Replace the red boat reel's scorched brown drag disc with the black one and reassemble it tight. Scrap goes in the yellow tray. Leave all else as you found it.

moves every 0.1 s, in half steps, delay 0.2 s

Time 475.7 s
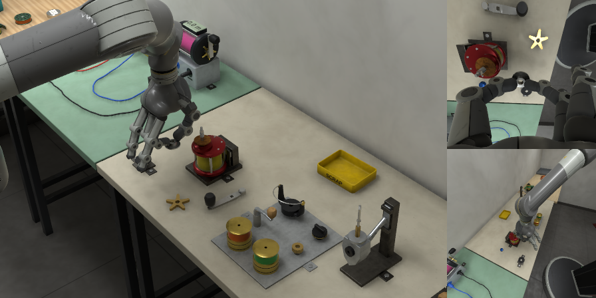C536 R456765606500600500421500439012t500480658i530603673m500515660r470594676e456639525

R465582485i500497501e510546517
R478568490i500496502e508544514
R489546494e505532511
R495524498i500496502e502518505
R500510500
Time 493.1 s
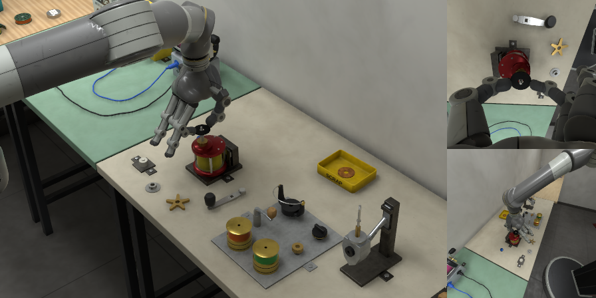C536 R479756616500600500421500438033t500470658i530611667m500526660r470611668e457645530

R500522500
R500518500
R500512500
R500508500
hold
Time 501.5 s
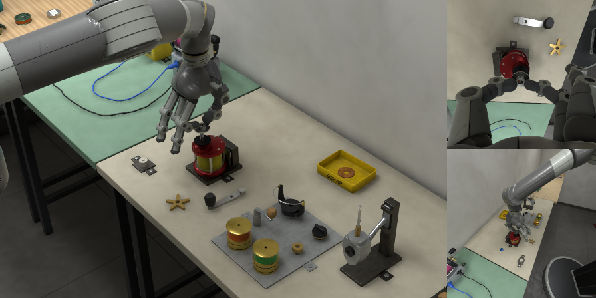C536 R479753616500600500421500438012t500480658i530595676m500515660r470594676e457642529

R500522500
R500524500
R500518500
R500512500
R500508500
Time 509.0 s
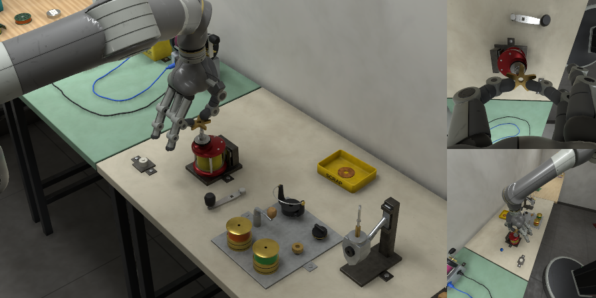C536 R477750617499600500421499438019t500476658i530597676m500518660r470597676e456641530

hold
hold
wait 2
R499502498
R498506496
R498510496
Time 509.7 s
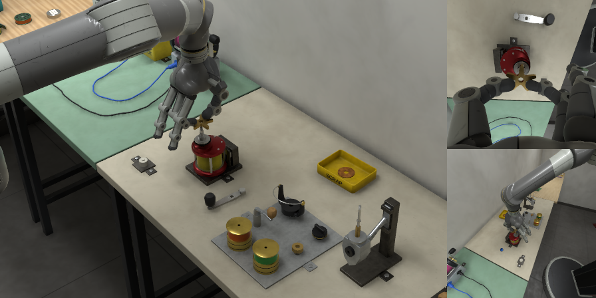C536 R478751617500600500421500438019t500476658i530597676m500518660r470597676e456641530

R499510498
R500512500
R500516500
R500520500
R500520500
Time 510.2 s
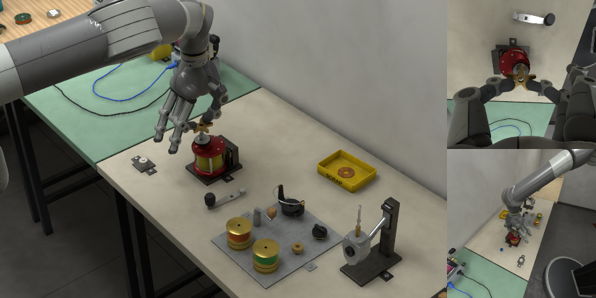C536 R478754617500600500421500438019t500476658i530597676m500518660r470597676e457643530

R500514500
R500508500
hold
hold
hold
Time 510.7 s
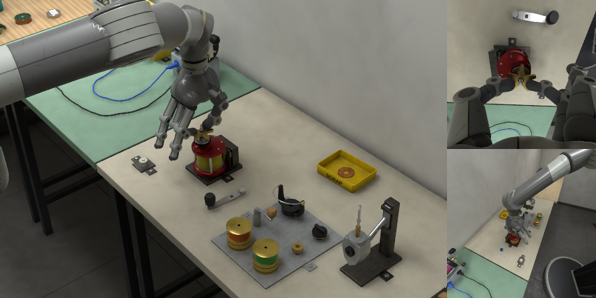C536 R478758617500600500421500438018t500476658i530597676m500518660r470597676e457645531

Rt500505498i500499500m500492497
Rt500501500i500499500m500499500
Rt500498500i500501500m500501500
R500496500t500497500i500501500m500503500
R500494500t500496499m500504499
R499488498t500492499i500508496m500510499r500508496
R497486497t500487503i500515491m500517503r500516491
R494486496t500485512i500516490m500522516r500520487
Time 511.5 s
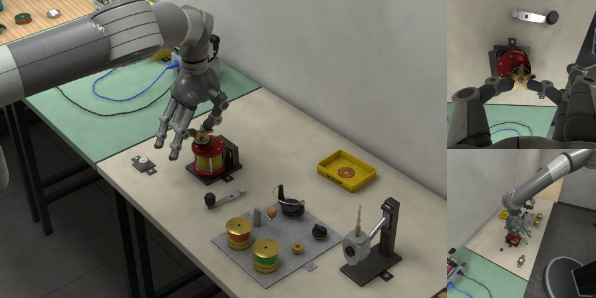C536 R478757617500600500421500439026t500472658i530597676m500522660r470597676e457644531

R489492494t500480517i500514490m500521517r500516488
R485496491t500486513i500514490m500514511r500512491e500494491
R483500492t500492507i500510492m500506504r500508494e500496491
R483500492i500507494e500496491
R491500495r500502498
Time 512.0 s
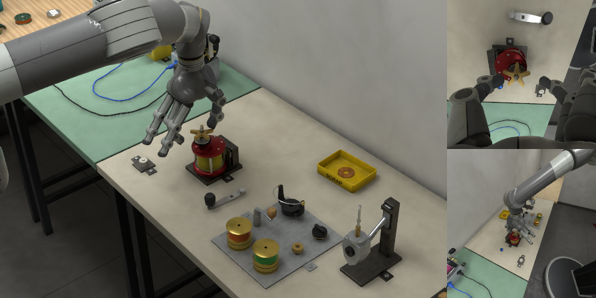C536 R475754615500600500421500439077t500449674i530620661m500550677r470622660e456642528

Rt500500499
hold
hold
R511500480
R519500459
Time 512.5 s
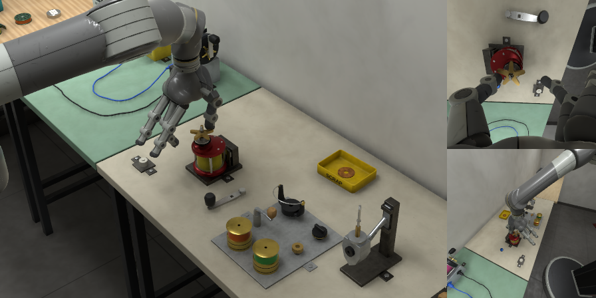C536 R474755614500600500421500439080t500447676i530624657m500551678r470624657e456641528

R511500447
R493500446t500501500
R473500455e496482462
R458500469e495484474
R451500489t500502500e495484494
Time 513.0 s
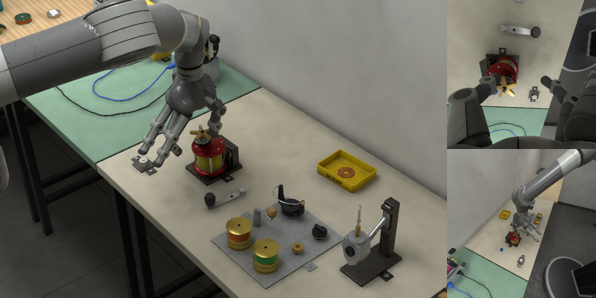C536 R475755603500600500421500438082t500446676i530624657m500551678r470624657e456638517

R449500509e494484511
R456500528t500503500e497494528
R467500543e499504538
R488500551e501510546
R508500551e502516543
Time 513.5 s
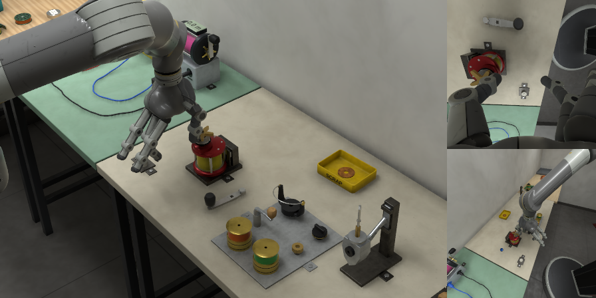C536 R462755604500600500421500439080t500448676i530625657m500551678r470624657e455635521

R528500542t500499500e504522533
R542500530t500498500e505524522
R551500510t500497500e505518506
R551500492e507516490
R544500472t500496500e506510475
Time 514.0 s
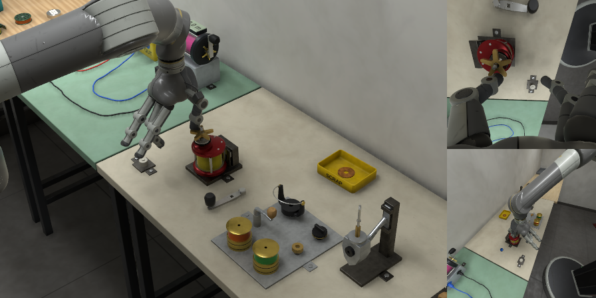C536 R469755615499600500421499438078t500450676i530625657m500551678r470624657e456640529

R531500458
R512502449
R492500449
R472500458
R458500470e494480472
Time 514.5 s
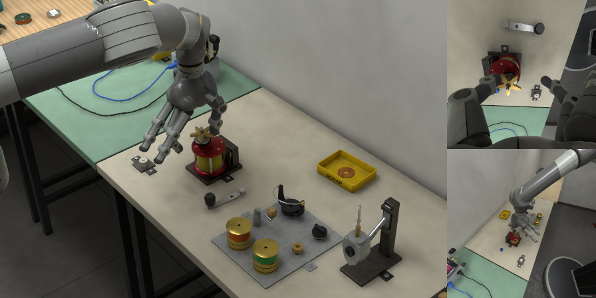C536 R476755606500600500421500438082t500445676i530625657m500551678r470624657e457639519

R449500490t500502501e496486491
R449500508t500503501e495486509
R455500527e496492526
R466500541t500503500e498502540
R488500551e501510546
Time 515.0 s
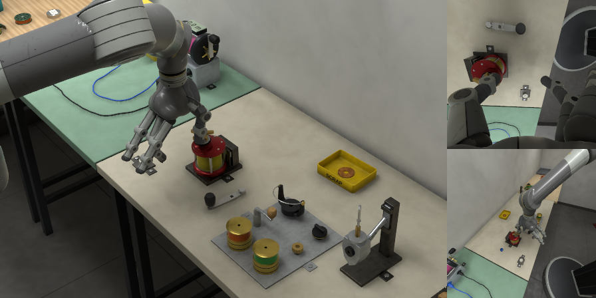C536 R464755602500600500421500439082t500446676i530625657m500551678r470624657e455635518

R508500553e502518545
R528500544e504522533
R542500530e504522520
R551500510e506520504
R551502492t500498499e507518490
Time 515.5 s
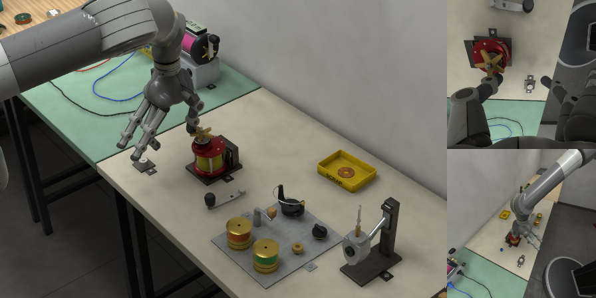C536 R465755614499600500421499439078t500450676i530625657m500551678r470624657e456639529

R544500472t500497499
R531500458
R512500449t500498500
R492500449
R472500458e496482462
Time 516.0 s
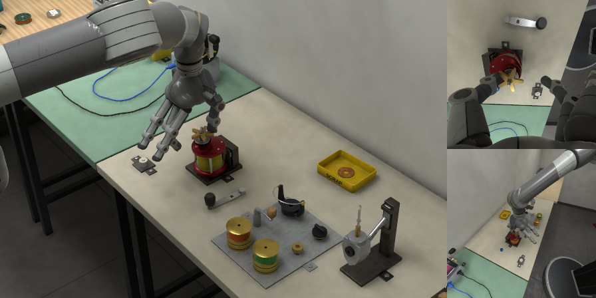C536 R476755609500600500421500438081t500446675i530625657m500551678r470624657e457640522

R458500469e495482474
R449500488t500502500e494482492
R449500508t500503500e494486511
R456500528e498496529
R469500542t500503500e500504539
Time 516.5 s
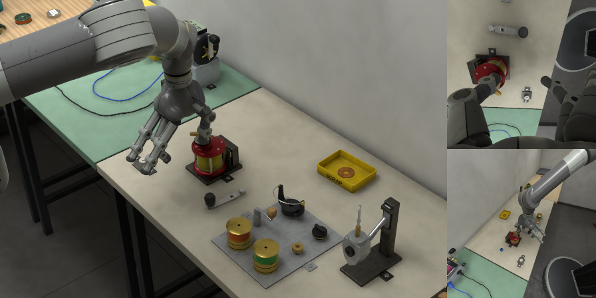C536 R467755600500600500421500439083t500445676i530625657m500551678r470624657e455635517

R488500551e501510546
R508502551e502516543
R528500542e503520531
R542500530e504522520
R551500510t500498501e505520506
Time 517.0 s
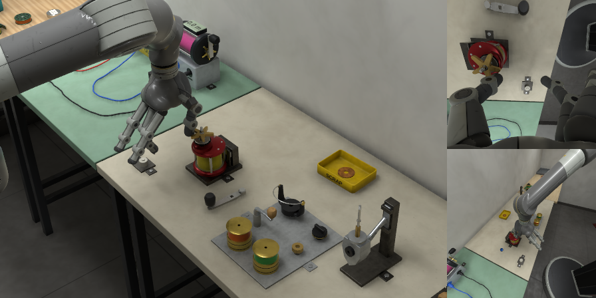C536 R463756612500600500421500439078t500449676i530625657m500551678r470624657e456638527

R551500492t500497501e507516490
R545500473e506508473
R531500458e503498463
R512500449t500498500e501490458
R492500449e498484457
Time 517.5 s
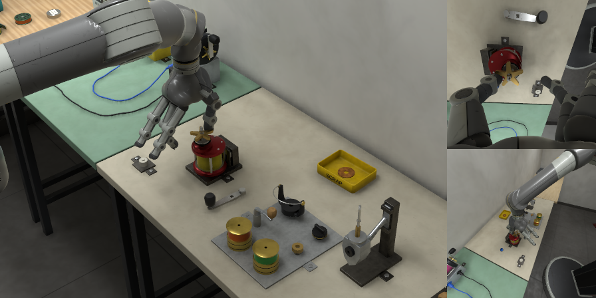C536 R475756611499600500421500438080t500447676i530625657m500551678r470624657e457642524

R472500458t500500499e495480465
R458500470e494478476
R449500488t500503499e493480494
R448500506e494486511
R456500528t500504500e497494528
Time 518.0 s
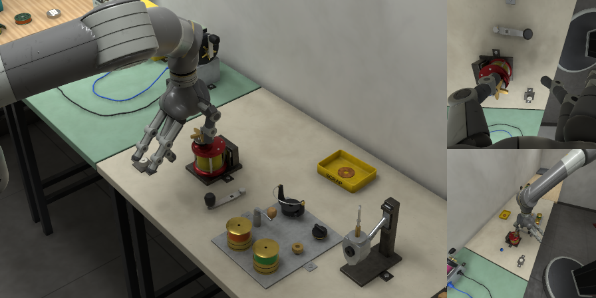C536 R468756600500600500421500439083t500445676i530625657m500551678r470624657e456636516

R467500543e500504539
R488500551e501510546
R508500551e502516543
R528500542e504522533
R542500530t500498500e505524522
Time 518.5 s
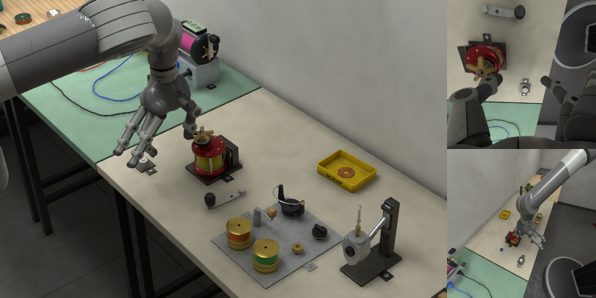C536 R462756611500600500421500439078t500450676i530625657m500551678r470624657e455637526

R549500511e505520506
R551502491t500497500e506516489
R541502473t500497500
R528502464t500497500
R513502461t500498500
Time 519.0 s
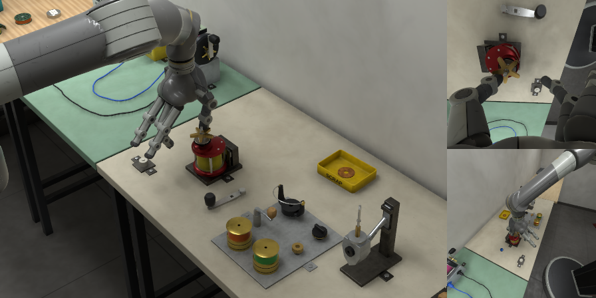C536 R474756613499600500421499438080t500448676i530625657m500551678r470624657e457642526

R501502462
R490502467
R483500471t500503500
R479500477t500506501e497488484
R477500482t500509501e499494487
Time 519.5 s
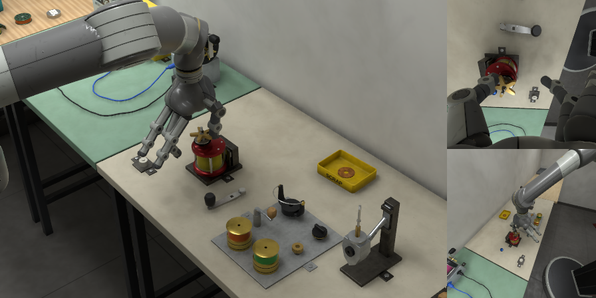C536 R474756604500600501421500438088t500440676i530625657m500551678r470624657e457639519

R475500489t500512501e499494492
R476502491t500515500e498494496
R480502494t500518500e499498498
R482502495t500521499
Rt500523499
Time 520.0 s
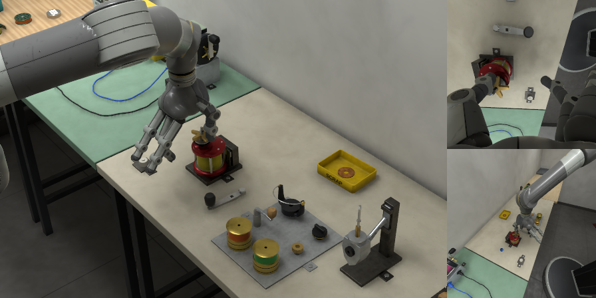C536 R472756602501600501421501439092t500436676i530625657m500551678r470624657e456638517

Rt500525499
Rt500527498
Rt500528498
Rt500529498
Rt500529497
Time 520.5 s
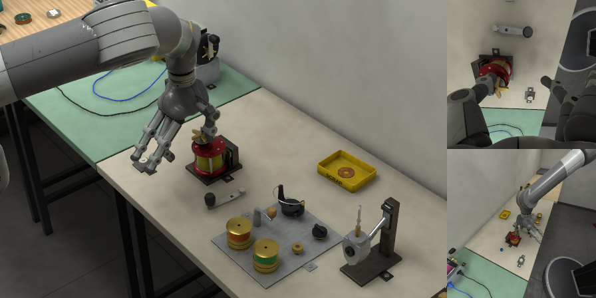C536 R472756602501600500421501439088t500439676i530625657m500551678r470624657e456638517

Rt500530497
R479502496t500530496
R474500496t500529496
R470500496t500528496
R469500499t500528496
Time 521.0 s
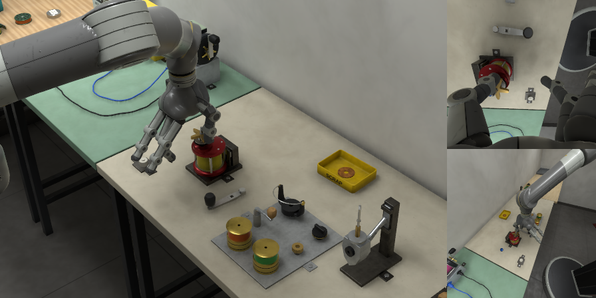C536 R472756602501600500420501440083t500445676i530625657m500551678r470624657e456638517

R470500500t500528496
hold
Rt500528496
Rt500528496
hold
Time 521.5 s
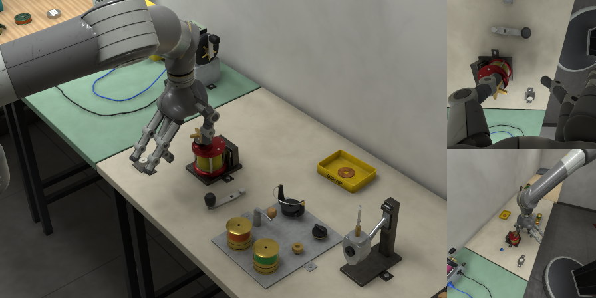C536 R471756601501600500420501441081t500446676i530625657m500551678r470624657e456637517

R476500500t500509499m500492495
R487500499t500502500m500488489
R497498499t500501500m500487485
R505496502t500501500m500489487
R511492500t500509500i500498502m500495504r500498502
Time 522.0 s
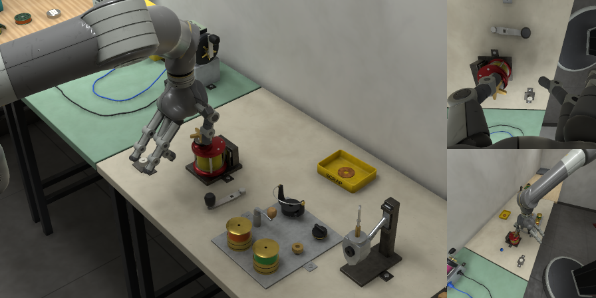C536 R471756601500600500420500440072t500444676i530625657m500540670r470624657e456638517

R511484495t500521498i500494505m500485504r500493505
R509480491t500535493i500493506m500471489r500493506
R504480494t500534491i500492506m500467479r500492506
R505480491t500493494i500505496m500514495r500506495
R510480483500502500500t500487492m500524505e496490480
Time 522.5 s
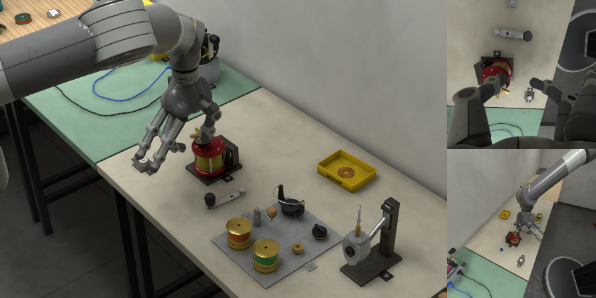C536 R474753600500600500421500439020t500470672i530619662m500513660r470618662e455636515

R515490469500504500500t500491489m500522506e498496470
R522514455500504500500t500497492m500508502e502510466
R524540450500506500500m500503500e505520467
R525564452500506500500e510536474
R521574458500506500500t500500499m500501500e512544477
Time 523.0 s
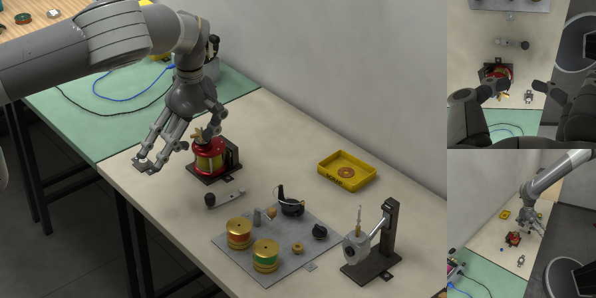C536 R478752592500600500419500441040t500467659i530625657m500530660r470624657e456636507

R517576469e512546488
R512564477499504498500e510540498
R507544486
R501526493
hold
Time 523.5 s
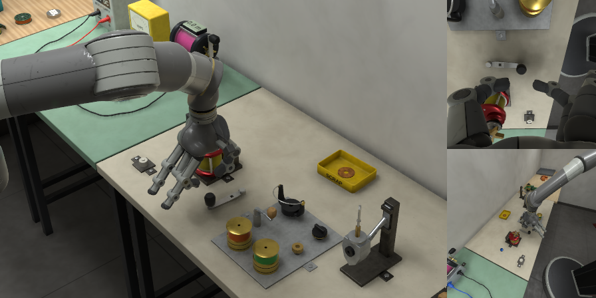C536 R483771583500600500417500445042t500466658i530625657m500531660r470624657e458648504

R500502500500500500500
hold
hold
hold
R500510500500498500500
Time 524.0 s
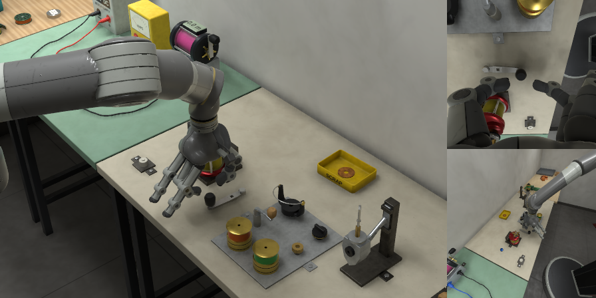C536 R483773582500600500417500445042t500466658i530625657m500531660r470624657e459648504

R502522499
R503528501500498500500
R501528502
R498528501
R499524498
R502516499e502514499
